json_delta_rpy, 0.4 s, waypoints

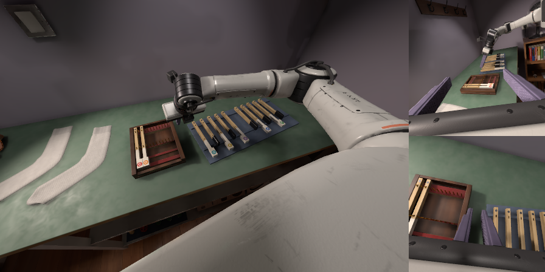R 553 -140 104, 54 -2 -84, -5 -100 0, 21. L 420 336 261, 30 -95 -12, -95 -28 -13, 128. Base. Head -27 50. Camera 139 -35 500, 57 -29 -77, -45 -89 0

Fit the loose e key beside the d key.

{"right": {"position": {"x": -33.2, "y": -150.8, "z": -15.8}, "rotation": {"roll": -0.3, "pitch": 2.4, "yaw": 2.3}}, "left": {"position": {"x": 0.1, "y": 0.0, "z": -0.1}}, "head": {"pan": 0.1, "tilt": 0.0}}
